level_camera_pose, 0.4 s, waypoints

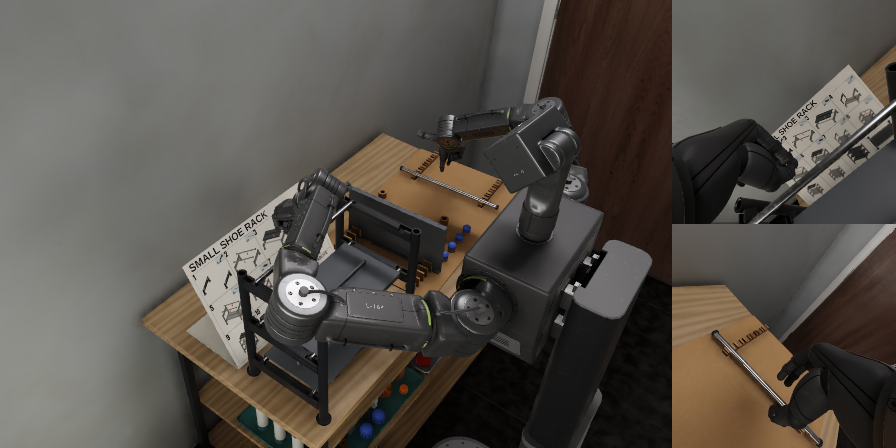R 328 1262 1672, -10 99 -4, 44 8 89, 30, tips 9 18 104, 18 61 106, 4 61 105, -8 34 55, -18 33 50. L -89 1025 1111, 0 100 0, 78 0 -62, 0, tips 12 -35 103, 20 -40 105, 4 -41 105, -8 -35 50, -18 -34 46. Base. Camera 1407, 0 67 74, 100 0 0
R582816668490599496544508589030t500500500i500500500m500500500r500500500l500500500 L478756528500600500578500438000t500500500i500500500m500500500r500500500l500500500 B500500500

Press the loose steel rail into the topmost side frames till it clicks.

R590827679490599499555507583031 Lt501498500i500499501m500501499l501501500
